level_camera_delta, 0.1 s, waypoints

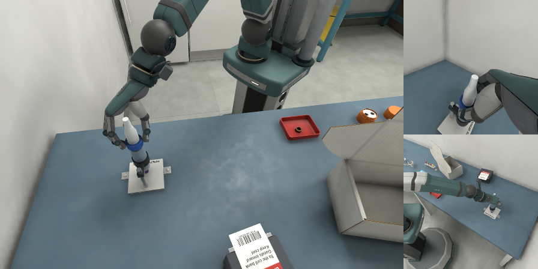R -162 414 315, 16 87 -46, -95 1 -32, 39, tips 15 19 125, 22 72 125, 4 74 124. Base. Camera 576, 0 78 63, 100 0 0

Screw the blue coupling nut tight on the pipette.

R502500498543441529508t500496500i500505500m500503501 B500500500
